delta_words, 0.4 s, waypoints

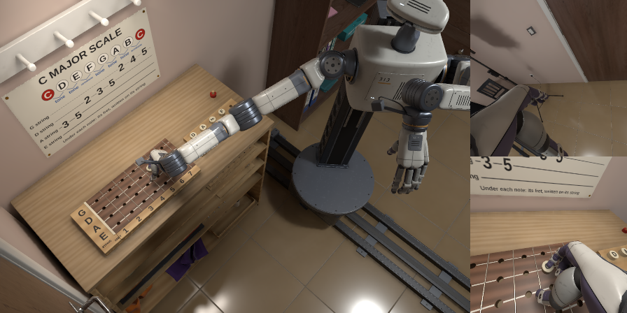R -295 1337 716, -38 91 -16, -20 9 98, 28, tips 15 16 125, 16 76 124, 6 43 74, -10 40 66, -21 39 59. L 441 968 527, 0 100 0, 5 0 100, 96, tips 15 12 123, 21 -106 124, 4 -106 125, -13 -107 122, -28 -104 102. Base. Camera 1400, 1 86 51, 100 -1 0

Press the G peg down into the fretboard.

R right 15 up 25 away 11 ccw 6 tipright 1 open 2t500499500i499503501m500500499r500500500l500500500 L left 4 down 1 near 1 tipaway 0 B500500500
